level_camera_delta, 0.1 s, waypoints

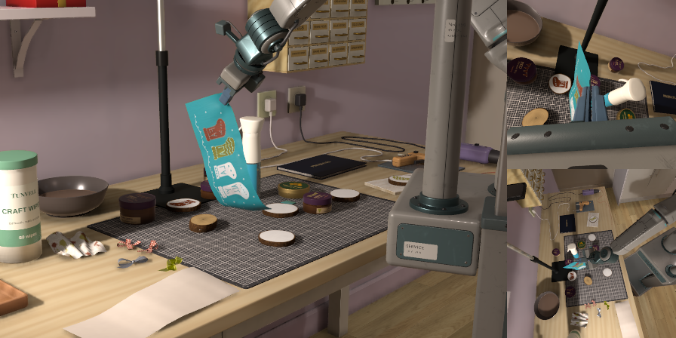R -57 244 1587, -38 68 62, 54 -38 75, 2. Camera 516, 0 25 97, 100 -1 0

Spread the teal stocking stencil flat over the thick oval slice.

R497536459500500500503
